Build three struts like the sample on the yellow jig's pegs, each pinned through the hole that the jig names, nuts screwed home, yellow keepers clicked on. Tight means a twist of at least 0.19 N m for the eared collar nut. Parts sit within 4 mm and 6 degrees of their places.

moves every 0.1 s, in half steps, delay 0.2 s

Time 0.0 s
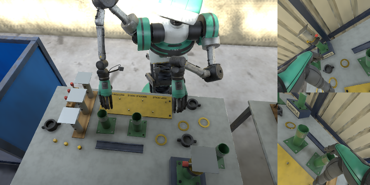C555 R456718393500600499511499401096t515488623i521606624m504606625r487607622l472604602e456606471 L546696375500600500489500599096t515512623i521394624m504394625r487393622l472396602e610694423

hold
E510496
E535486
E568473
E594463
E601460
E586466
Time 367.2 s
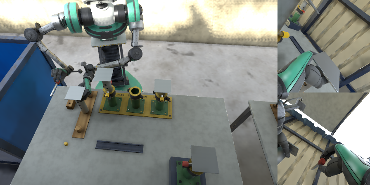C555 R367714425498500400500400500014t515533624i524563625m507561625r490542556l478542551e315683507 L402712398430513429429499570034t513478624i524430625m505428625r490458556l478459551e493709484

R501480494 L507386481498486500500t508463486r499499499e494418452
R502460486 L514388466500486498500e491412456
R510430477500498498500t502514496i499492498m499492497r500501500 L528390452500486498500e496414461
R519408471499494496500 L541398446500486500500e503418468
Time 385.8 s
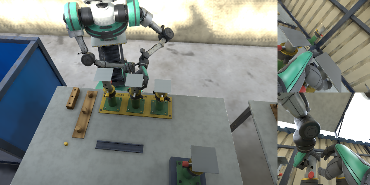C555 R488714440521491403464407501031t515524624i524570625m506570626r490540566l479539560e404725489 L495703413431514429428498570066t515494624i524413625m506413625r490460567l479461560e554705538

Rt500498500i499502500m500502499 L526488527505500485500e525454522
R502500498501504504500 L516484513508498475500e532438501
R504504499502506511500m500502500 L516484511511498467500
R509506497503512519500i500501500 L518480511514498464500
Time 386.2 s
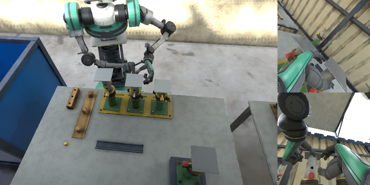C555 R488714440520491403465406501032t515523624i524570625m506570625r490540566l479539560e404725489 L503701421432520429428501569066t515494624i524413625m506413625r490460566l479461560e559697545

R513512496504516525500 L520480513514498464500
R517512493505518529500 L520478513514498464500
R520516491505520531500 L520480513514500462500
R520516489505520533500 L522478512514500462500
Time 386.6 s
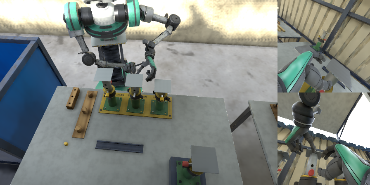C555 R490716440512496401478402501035t515522624i523572625m506572626r490540566l479539560e407725490 L507698424441543431429513569066t515494624i524413625m506413625r490460566l479461560e564682544

R520518489505520533500 L524478514516500462500
R520518489503520531500 L524476514516502464500
R518516491501520529500 L524476514516504464500
R513510494500516522500 L526476514514504464500
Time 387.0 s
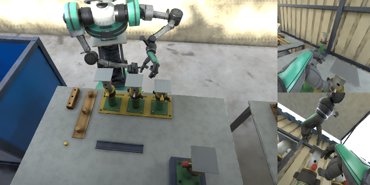C555 R493720437498500400501400500035t515522624i523572625m506572626r490540566l479539560e412723492 L512695426455563437433523571066t515494624i524413625m506413625r490460566l479461560e566673544

R507504497502510514500 L528476515514504464500
R502502498501504508500 L530474515514506464500
L532472515514508464500
L536470518514508464500
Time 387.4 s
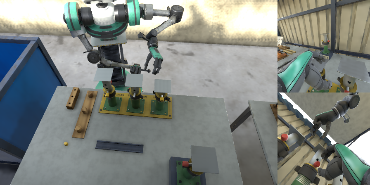C555 R495722436488500401515401498035t515522624i523572625m506572626r490540566l479539560e415722493 L518691430471579445443532576066t515494624i524413625m506413625r490460566l479461560e567668545

L538468518514510464500
L543466519512514465500
L547466522509518467500e487422544
L553462525507520467500e478406561
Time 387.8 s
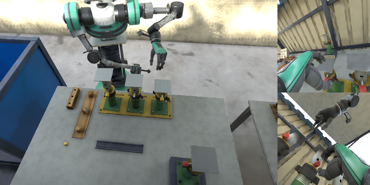C555 R495722436488500401516401498035t515522624i523572625m506572626r490540566l479539560e415722493 L526685433489589455457537582066t515494624i524413625m506412625r490460566l479461560e566659549

L556460527503524470500
L560458528498528475500
L561460526493528483500
L547470520490522488500
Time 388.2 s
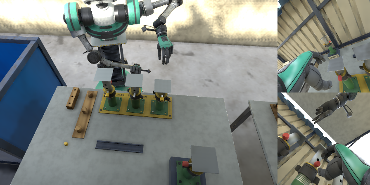C555 R495722436489500401515401498035t515522624i523572625m506572626r490540566l479539560e415723493 L537678438503591459479541589066t515494624i524413625m506412625r490460566l479461560e560640562

L530480513491514494500
L515490507494508499500
hold
L500500500
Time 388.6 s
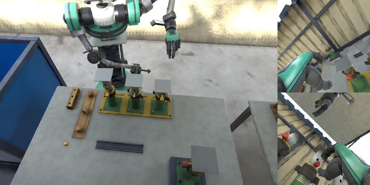C555 R495722436489500401515401499035t515522624i523572625m506572626r490540566l479539560e415723493 L546673442503588453494547588066t515494624i524413625m506412625r490460566l479461560e554633570

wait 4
R500500500
R500500498
hold
hold
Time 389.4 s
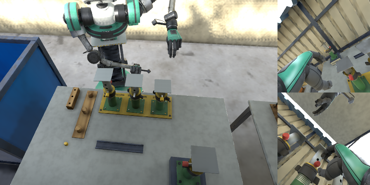C555 R495722436489500401515401498035t515522624i523572625m506572626r490540566l479539560e415723493 L546672442502588452495548588066t515494624i524413625m506412625r490460566l479461560e554633570

hold
R498498488
R496498473
R496498465
R495500467
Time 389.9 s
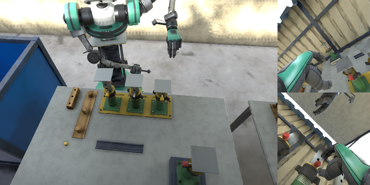C555 R495722433489500401515401499035t515522624i523572625m506572626r490540566l479539560e415722492 L546672442502588452494548588066t515494624i524413625m506412625r490460566l479461560e554633570

R497500471
R498498475
R498498486
hold
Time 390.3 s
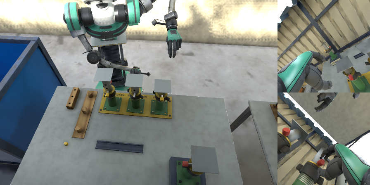C555 R495722427489500401515401499035t515522624i523572625m506572626r490540566l479539560e416721490 L546673442502588452494548588066t515494624i524413625m506412625r490460566l479461560e554633570

hold
Rt500502500i500498500m500497500
Rt500504500i500495500m500495500
Rm500495500
Rt500504500i500495500m500495500
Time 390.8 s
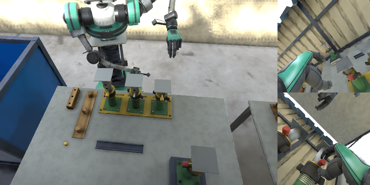C555 R494722426489500401515401498031t515524624i523570625m506570626r490540566l479539560e416721490 L546672442502588452494548588066t515494624i524413625m506412625r490460566l479461560e554633570

Rt500503500i500495500m500495500
Rt500503500m500494500
Rt500503500i500495500m500494500
Rt500503500i500497500m500494500
